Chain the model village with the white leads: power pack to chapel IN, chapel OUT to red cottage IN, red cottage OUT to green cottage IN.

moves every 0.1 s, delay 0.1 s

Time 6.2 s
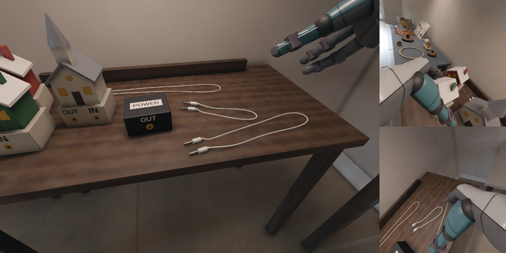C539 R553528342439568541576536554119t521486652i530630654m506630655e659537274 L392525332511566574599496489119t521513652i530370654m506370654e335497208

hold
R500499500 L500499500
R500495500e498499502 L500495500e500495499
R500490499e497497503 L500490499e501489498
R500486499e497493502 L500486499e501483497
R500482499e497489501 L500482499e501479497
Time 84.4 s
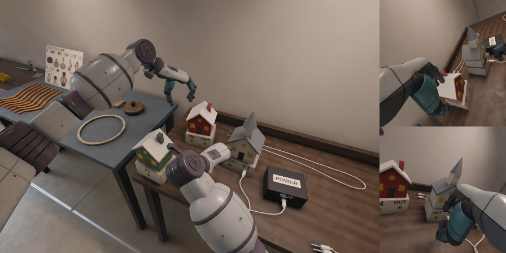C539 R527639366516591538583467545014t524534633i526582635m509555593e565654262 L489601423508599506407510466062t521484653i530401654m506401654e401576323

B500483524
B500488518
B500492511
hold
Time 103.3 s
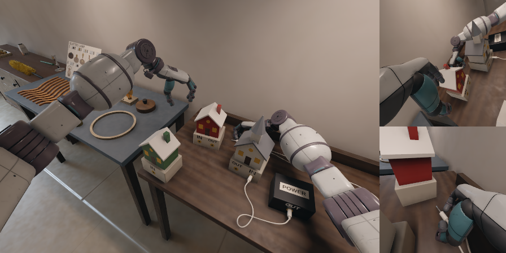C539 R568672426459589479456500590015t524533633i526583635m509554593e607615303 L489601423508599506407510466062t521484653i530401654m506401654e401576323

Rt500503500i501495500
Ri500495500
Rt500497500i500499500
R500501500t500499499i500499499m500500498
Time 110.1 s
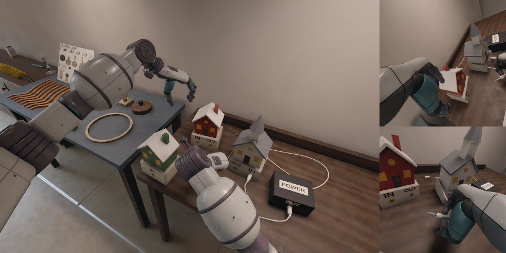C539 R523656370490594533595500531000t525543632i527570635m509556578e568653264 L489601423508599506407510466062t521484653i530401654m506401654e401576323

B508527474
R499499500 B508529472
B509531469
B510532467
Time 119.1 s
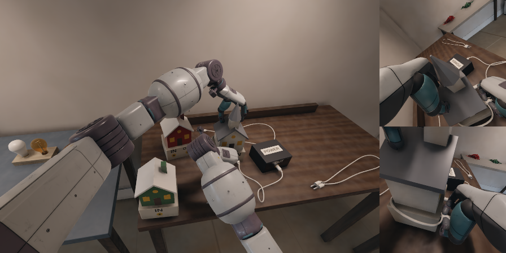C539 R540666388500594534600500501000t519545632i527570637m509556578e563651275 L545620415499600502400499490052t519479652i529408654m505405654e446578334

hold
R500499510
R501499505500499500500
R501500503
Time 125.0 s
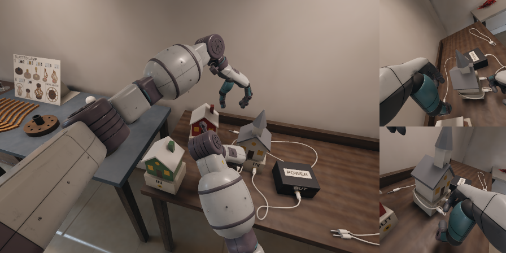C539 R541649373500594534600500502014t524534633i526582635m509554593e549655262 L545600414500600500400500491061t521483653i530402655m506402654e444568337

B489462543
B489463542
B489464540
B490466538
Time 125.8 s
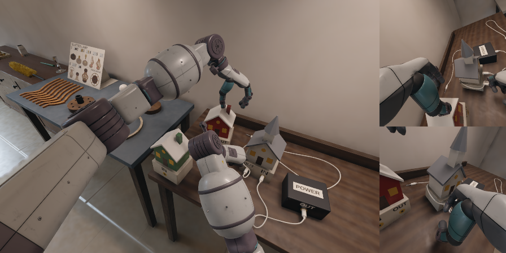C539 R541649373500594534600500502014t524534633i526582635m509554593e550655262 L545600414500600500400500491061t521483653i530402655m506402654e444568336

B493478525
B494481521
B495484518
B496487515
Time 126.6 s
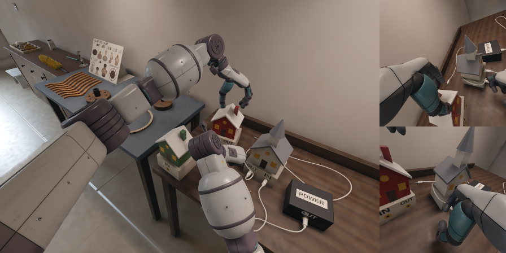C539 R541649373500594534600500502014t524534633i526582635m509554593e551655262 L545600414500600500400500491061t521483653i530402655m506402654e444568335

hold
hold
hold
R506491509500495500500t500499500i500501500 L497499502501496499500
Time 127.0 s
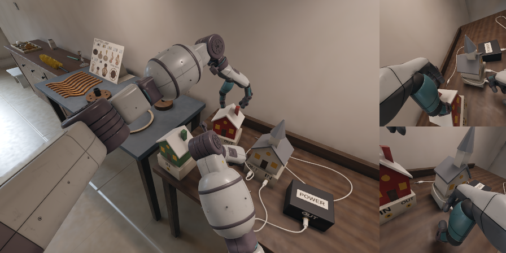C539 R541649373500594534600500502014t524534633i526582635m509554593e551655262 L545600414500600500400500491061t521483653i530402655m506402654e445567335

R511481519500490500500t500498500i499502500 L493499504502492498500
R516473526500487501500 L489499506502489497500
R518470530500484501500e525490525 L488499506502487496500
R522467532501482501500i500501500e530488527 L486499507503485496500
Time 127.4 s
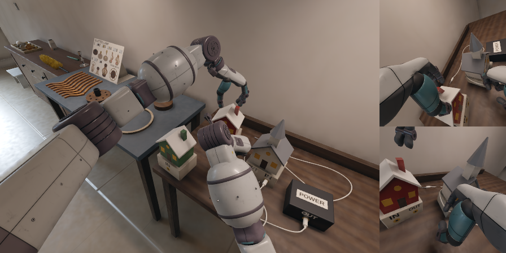C539 R545642380495594534599500514016t524533633i525584635m509554593e556653268 L542600416502600503402503481061t521483653i530402655m506402654e439569334

R525467533501481501500e531486526 L485497508503484496500
R528469532501481501500 L485498508504484496500
R530470530501481501500 L485497508504484496500
R532475528501481501500 L484499507504484497500
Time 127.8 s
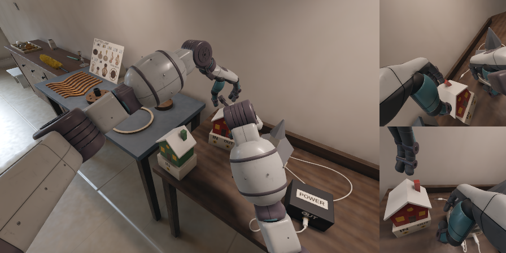C539 R556627395484594531590501543017t524532633i525585635m509554593e568647280 L535599420507599509411511456061t521483653i530402655m506402654e428573332

R534479527502480501500 L484498508504484497500
R536485525502480502500e536487507 L484497508505485497500
R539491523503481502500e537487504 L484498507505485497500
R541500522503482502500e535489499 L485498507505484497500e484505494
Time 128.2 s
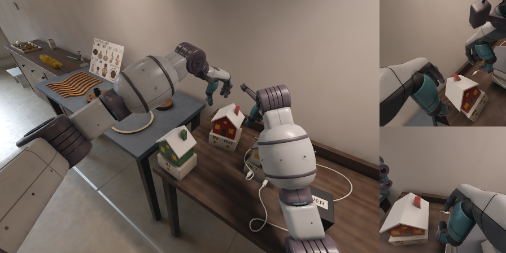C539 R570619406475593525574502567017t524532633i525585635m509554593e582640286 L529598424509598517424518438061t521483653i530402655m506402654e420576329

R541508521503481503500 L484498508504484497500e486505495
R539518520503481504500 L484497508505484498500e490505495
R538529519504482504500 L483499508505484498500e492508494
R533540517504483504500 L485499507505484498500e495509495
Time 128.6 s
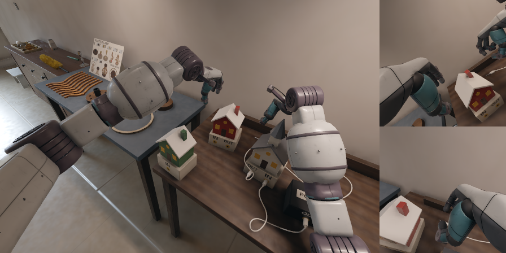C539 R586624415465592519552502585017t524532633i525585635m509554593e596636286 L522597427508596526442525423061t521483653i530402655m506402654e414578327

R528548515503484504500 L485500507505484498500e497509496
R521552513503486504500 L485499508505484499500
R516552511504488505500 L485497508506484499500
R512551510503490504500 L486499507505486499500
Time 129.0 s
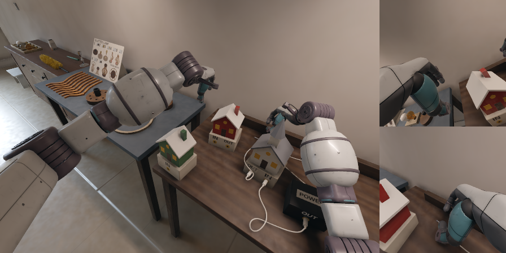C539 R596643421456589514531501595017t524532633i525585635m509554593e603634282 L515596431503594534463533413061t521483653i530402655m506402654e412582325

R509547509502493502500 L488501505504488500500
R505537509501496501500 L490498505504490500500
R503529507 L493500504503492500500
R501517505 L496501502502495500500
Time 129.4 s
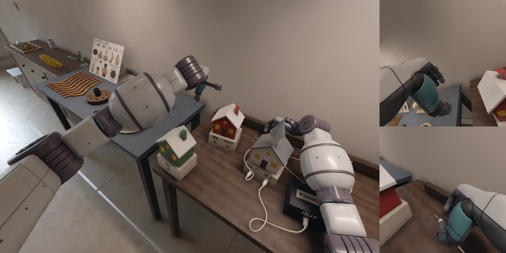C539 R600660425451587511521500598017t524532633i525585635m509554593e603633283 L509595433499592540478539410061t521483653i530402655m506402654e413585324

hold
hold
hold
L500501500
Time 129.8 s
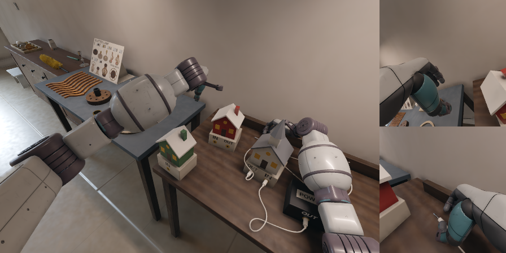C539 R600663426452587511522500598017t524532633i525585635m509554593e603633284 L509595434497591541481540410061t521483653i530402655m506402654e413586324

R501500500e511496497
Re523491494
Re529487494
Re528485494
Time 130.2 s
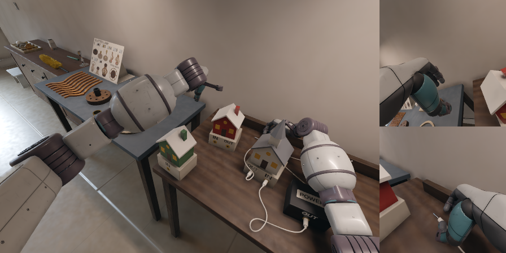C539 R600663426452587511522500598017t524532633i525585635m509554593e607632282 L509595434497591541481540410061t521483653i530402655m506402654e414586323

Re527484495
Re527482496
Re526482497
Re517487498
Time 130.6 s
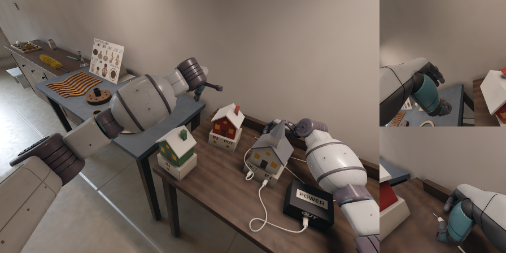C539 R600663426452587511522500598017t524532633i525585635m509554593e619625281 L509596434497591541481540410061t521483653i530402655m506402654e413586324

hold
hold
hold
hold
hold
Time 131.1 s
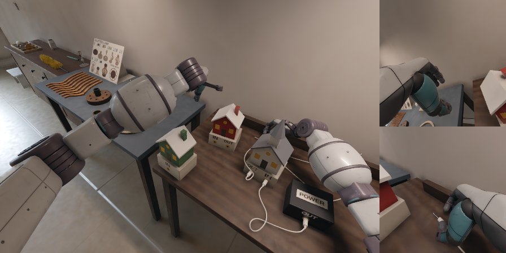C539 R600663426452587511522500598017t524532633i525585635m509554593e623622280 L509596434497591541481540410061t521483653i530402655m506402654e413586324

R500501500
R500504500
R499505499500501500500
R498506499
R498506500
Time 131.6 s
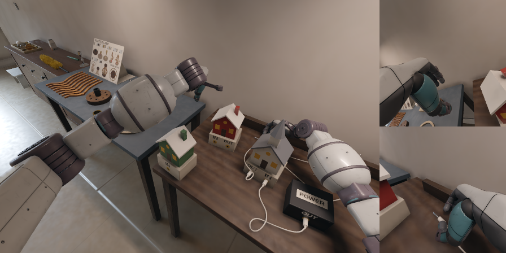C539 R600664426452587511522500597017t524532633i525585635m509554593e623622280 L509595434497591541481540410061t521483653i530402655m506402654e413586324

R500500500
hold
hold
hold
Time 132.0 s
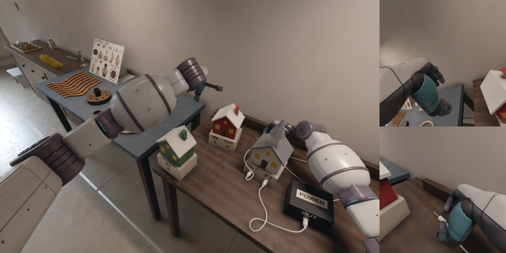C539 R599665426452587512523499597017t524532633i526585635m509554593e623622280 L509596434497591541481540410061t521483653i530402655m506402654e414586324

hold
hold
hold
R500502501500498501500
R499504501500494501500
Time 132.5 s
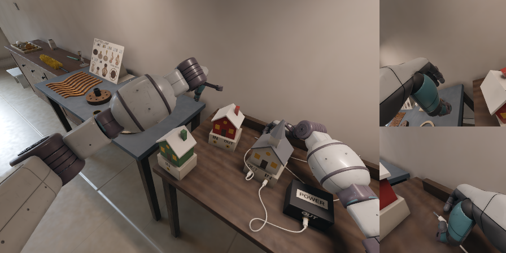C539 R599665426452587512523500597017t524532633i526585635m509554593e623622280 L509595434497591541481540410061t521483653i530402655m506402654e413586324

R499506501500492500500
R500500500499503500500
R501498500
hold
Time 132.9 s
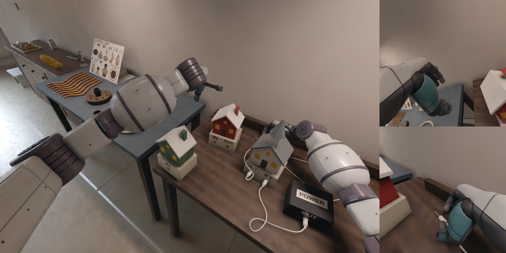C539 R599665426451587510519499598017t524532633i526584635m509554593e623622281 L509595434497591541481540410061t521483653i530402655m506402654e414586324

hold
Ri499500500
R500501500500500500500
R499501500t500496500i499504500
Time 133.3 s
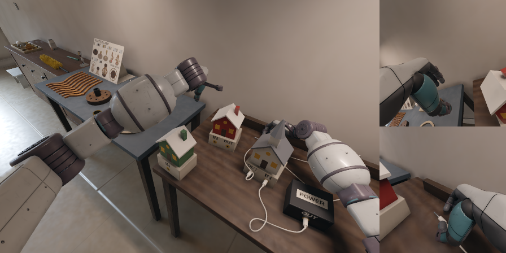C539 R599665426451587511522500598017t524532633i525584635m509554593e623622280 L509595434497591541481540410061t521483653i530402655m506402654e413586324

R497502499500499500500i499505500
R496503498499497500500i499505500
R496504497499496500500i499503500
R498505498
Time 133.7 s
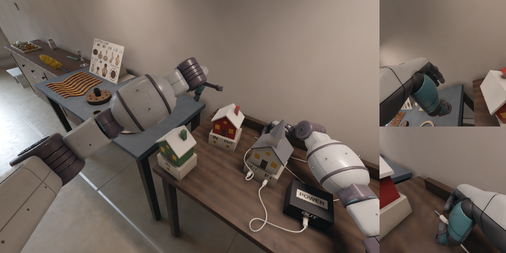C539 R598666425451587510519500598023t524529633i525589635m509554593e623622280 L509595434497591541481540410061t521483653i530402655m506402654e413586324

R499506499i500499500
R500505500
R500506500i500498500
R500506501
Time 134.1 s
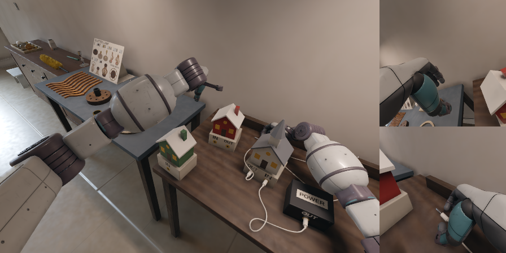C539 R598668425451587509517500598023t524528633i525589635m509554593e622623280 L509595434497591541481540410061t521483653i530402655m506402654e413586324

R499506500
R499505500
R500506500
R500506500
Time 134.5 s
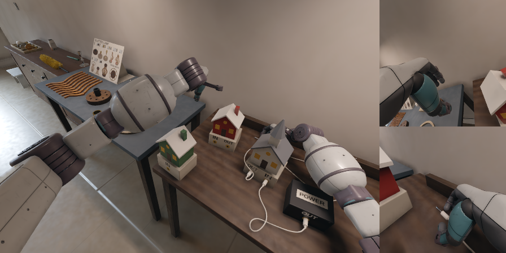C539 R598670425451587509518500598023t524528633i525588635m509554593e621623280 L509595434497591541481540410061t521483653i530402655m506402654e413586324

R500506500
R500506500
R500500500
hold
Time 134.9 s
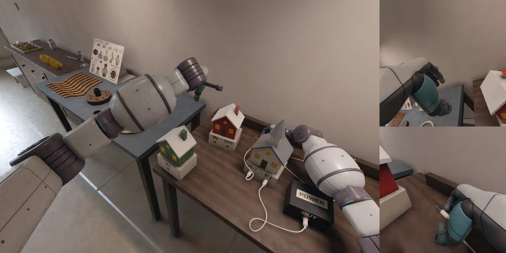C539 R598672425451587509518500598023t524528633i525588635m509554593e621624281 L509595434497591541481540410061t521483653i530402655m506402654e414586324

hold
hold
hold
hold
Rt500501500i500499500
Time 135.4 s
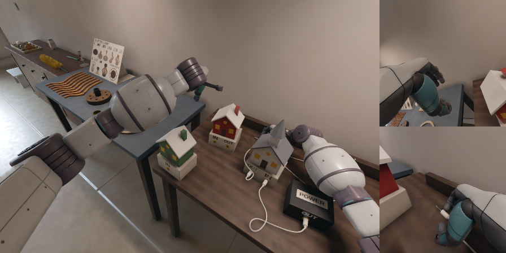C539 R598672425451587509518500598023t524528633i525588635m509554593e621624280 L509595434497591541481540410061t521483653i530402655m506402654e413586324

Rt500504500i501495500
R500501500t500505500
Ri501495500
R499501500i501495500 L500500500
Ri500495500
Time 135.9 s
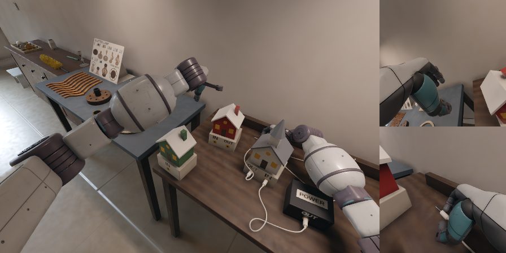C539 R598672425451587509518500598016t525532633i526582635m509554593e621624280 L509595434497591541481540410061t521483653i530402655m506402654e413586324

Rt499502500i500495500
Rt500503500i500495500
Rt500504500i501495500
Rt500504500i501495500
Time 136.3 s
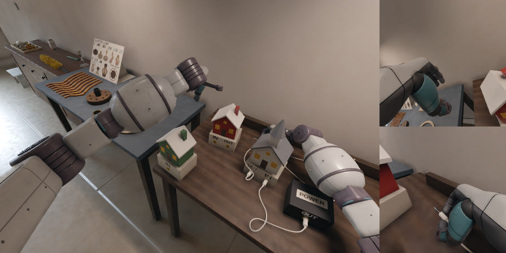C539 R597672425451587509518500598010t524535633i526576635m509554593e621624281 L509595434497591541481540410061t521483653i530402655m506402654e413586324

Rt500504500i501495500
Ri500495500
Rt499504500i500495500
R500501500t499500499i500499499
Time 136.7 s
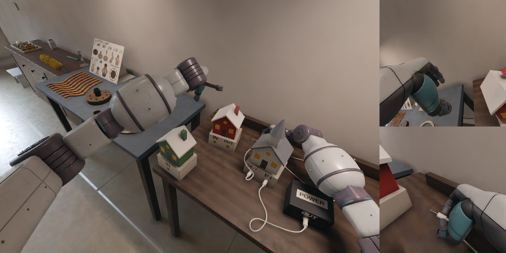C539 R597672425451587509518500598004t525538633i527571636m509554593e621624280 L509595434497591541481540410061t521483653i530402655m506402654e413586324

R500502500t500502499i501498498m500500497
Rm500499496
Rt500504500i501496499
Rm500500496
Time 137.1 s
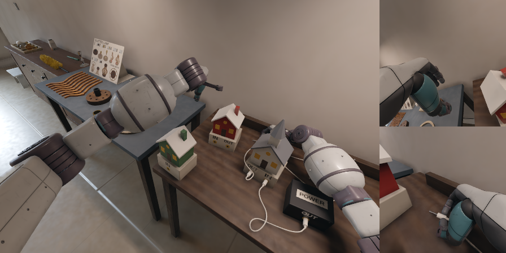C539 R597672425451587509518500598003t525539632i528570635m509554590e621624281 L509595434497591541481540410061t521483653i530402655m506402654e414586324

Rm500500496
Rt500504499i500496498m500500496
Rm500500496
Rm500500496
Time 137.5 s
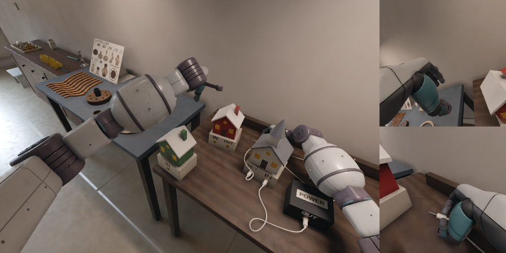C539 R597672425451587509518500598001t525540633i527569635m509554585e621624281 L509595434497591541481540410061t521483653i530402655m506402654e414586324

hold
R500501501t500505499i501495498m500501498 Lt500498500i500501500m500501500
R500498501t501511496i502490495m500501500 L501500500500501500500t500495500i500504500m500504500
R500493500t502517492i503484491 L502501500500503501500t501492500i500505500m500502500
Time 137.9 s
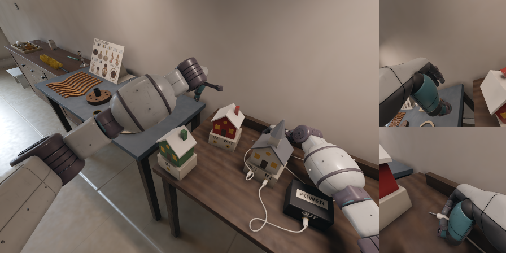C539 R597672425451587509518500598001t525540633i527569635m509554582e621624281 L509595434497591541481540410061t521483653i530402655m506402654e414586324

R500485500t503518492i504483490m500501499 L503501499499505501500t500499500i500501500m500500501
R500478500t502514494i502486492m500501497 L503500499499506501500t500499500i500501500m500500501
R500471499501500497500t502510496i501490494 L503501498499506501500m500502500
R501466498502499493500t502509497i501491495m500500497 L504502498499507501500
